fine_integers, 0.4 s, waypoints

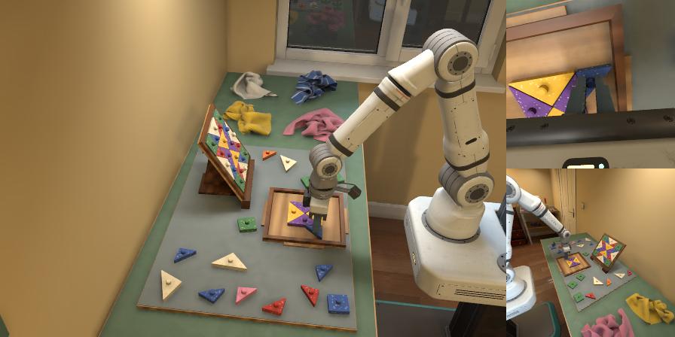R 457 116 43, 0 -1 -100, 8 100 -1, 12. Base. Camera 522 1093 925, 10 -81 -58, -99 -13 2
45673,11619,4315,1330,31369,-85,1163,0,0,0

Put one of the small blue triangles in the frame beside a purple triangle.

45661,11621,4293,1327,31376,-88,2406,3,0,0
